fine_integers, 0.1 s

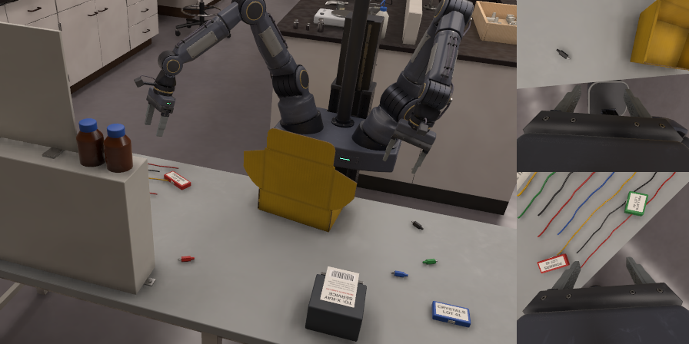R 456 -549 129, 26 -18 -95, -58 -82 0, 86. L 388 252 163, 13 -21 -97, -3 -98 20, 80. Base. Camera 1730 268 893, -80 -28 -53, -36 93 5
45634,-54905,12890,28726,-9165,4598,8637,38771,25193,16304,29279,-300,2010,7986,0,0,0

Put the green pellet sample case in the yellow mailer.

45272,-61540,12841,28208,-10216,4532,8637,38769,25214,16286,29284,-300,2012,7986,0,-2,-5
